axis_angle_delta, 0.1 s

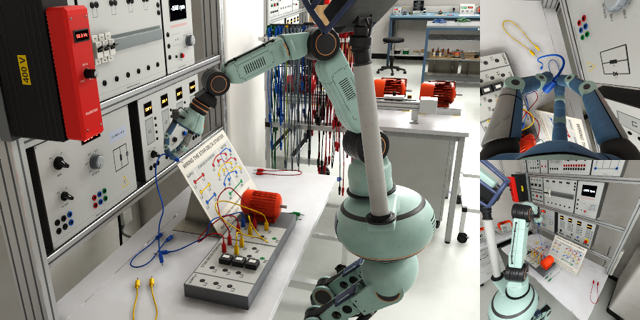R 497 374 381, 46 38 -80, 72 -69 9, 5, tips 0 -21 145, 5 0 146, -5 2 146. Base. Camera -184 1589 881, 33 -87 -36, -94 -34 -3

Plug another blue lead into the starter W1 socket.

position: -3.1 -0.2 -1.9; rotation: 0.93 -0.24 -0.27 9.5; gripper: 1.6; thumb: 0.0 1.6 -0.8; index: -2.3 -1.0 -1.7; middle: 2.4 -1.3 -1.8
base: 0.0 0.0 0.0
